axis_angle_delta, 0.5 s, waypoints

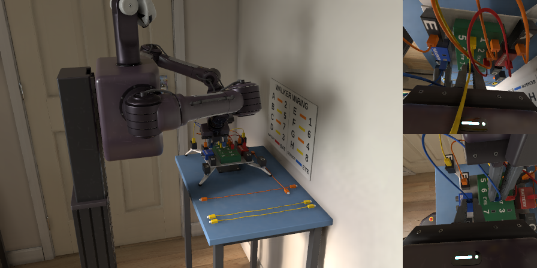R 381 268 121, 0 54 -84, 100 0 0, 12. L 440 289 121, 0 -54 -84, 100 1 -1, 12. Base. Camera -1 -1181 789, 21 90 -38, 97 -23 -2

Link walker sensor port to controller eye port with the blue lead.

right position: -0.3 0.1 -0.7; rotation: -0.09 -0.37 0.93 0.2; gripper: 0.0
left position: -0.1 0.0 -0.6; rotation: -0.13 0.10 -0.99 0.5; gripper: 0.0
base: 0.0 0.0 0.0
